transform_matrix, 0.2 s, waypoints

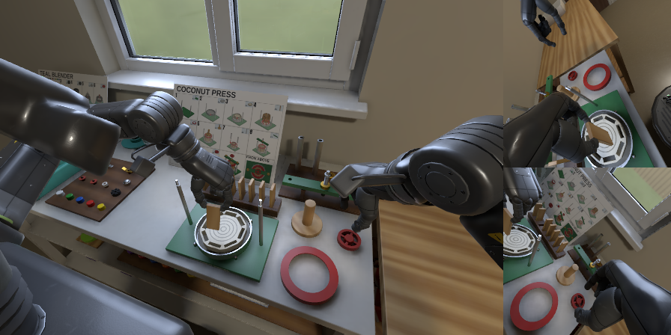R 415 -285 958, 0 0 -100, 90 43 0, 21, tips 15 22 124, 15 72 125, 6 43 74, -10 40 66, -21 39 60. L 398 -10 899, -3 14 -99, -22 97 14, 16, tips 15 -25 124, 15 -67 125, 6 -45 62, -10 -42 56, -22 -42 51. Base. Camera 112 -221 1288, 71 29 -64, 35 -94 -4
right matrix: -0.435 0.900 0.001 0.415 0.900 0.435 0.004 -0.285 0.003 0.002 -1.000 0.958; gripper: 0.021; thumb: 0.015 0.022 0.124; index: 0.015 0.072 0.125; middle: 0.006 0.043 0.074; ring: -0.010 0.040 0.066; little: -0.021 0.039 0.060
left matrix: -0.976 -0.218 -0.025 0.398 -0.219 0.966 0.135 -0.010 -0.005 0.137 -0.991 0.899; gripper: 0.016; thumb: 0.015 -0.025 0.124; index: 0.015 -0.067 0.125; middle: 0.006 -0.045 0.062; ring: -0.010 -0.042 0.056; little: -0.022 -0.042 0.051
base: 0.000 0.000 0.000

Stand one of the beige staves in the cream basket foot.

right matrix: -0.423 0.906 0.002 0.415 0.906 0.423 0.005 -0.285 0.003 0.004 -1.000 0.958; thumb: 0.014 0.021 0.124; index: 0.016 0.072 0.125; middle: 0.006 0.044 0.074; ring: -0.010 0.040 0.064; little: -0.021 0.039 0.058
left matrix: -1.000 -0.010 -0.003 0.373 -0.010 0.987 0.159 -0.020 0.001 0.159 -0.987 0.876; gripper: 0.001; thumb: 0.016 -0.040 0.121; index: 0.017 -0.054 0.122; ring: -0.011 -0.043 0.056
